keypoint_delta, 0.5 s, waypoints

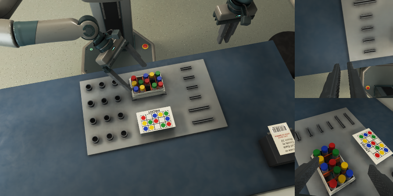R -49 858 495, 60 74 -31, -44 -2 -90, 114. L 289 778 612, 0 100 0, -98 0 -20, 17. Base. Camera 1791, 0 91 42, 100 0 0

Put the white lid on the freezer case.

R586523305397529606559531581 L500500500 B500500500
